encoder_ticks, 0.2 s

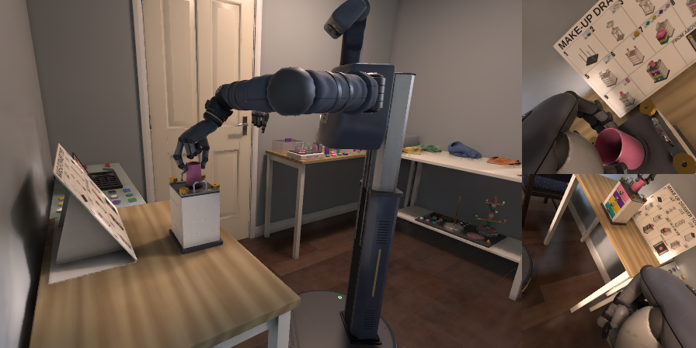R joints 72 105 -74 111 128 -71 -70, 341 -429 267, 0 0 -100, 35 94 0, 0, tips 21 44 80, 18 46 124, 6 43 74, -10 40 66, -22 38 60. L joints 88 51 -92 114 51 -91 95, 545 239 237, -1 0 -100, -86 -51 1, 38, tips 15 -20 124, 24 -72 125, 7 -73 125, -10 -43 56, -22 -41 51. Torso joints 755. Base. Camera 353 1054 437, -1 -97 -26, -100 0 3
2863,3243,1201,3315,3503,1242,1253,0,21,44,80,18,46,124,6,43,74,-10,40,66,-22,38,60,3052,2624,1002,3350,2630,1012,3129,38,15,-20,124,24,-72,125,7,-73,125,-10,-43,56,-22,-41,51,755,0,0,2048

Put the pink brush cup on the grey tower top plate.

2863,3242,1201,3315,3503,1242,1252,0,21,44,81,17,48,124,6,43,74,-10,40,66,-22,39,61,3041,2624,998,3349,2618,1021,3133,23,16,-31,122,23,-66,124,6,-68,124,-10,-43,56,-21,-41,51,755,0,0,2048
